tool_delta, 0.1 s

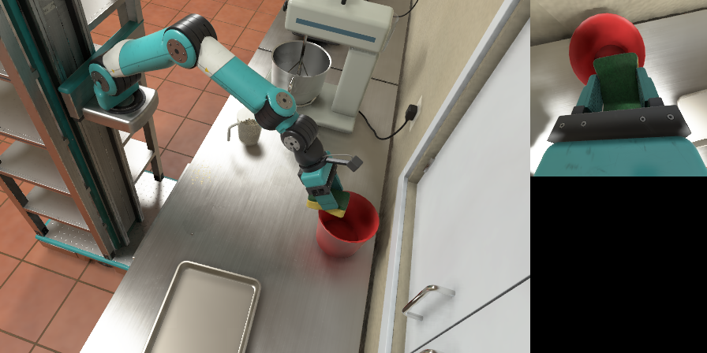R 233 750 541, 53 79 -31, -35 -13 -93, 53. Camera 942, 7 78 62, 100 -9 0

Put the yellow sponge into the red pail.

R462521471502499500498
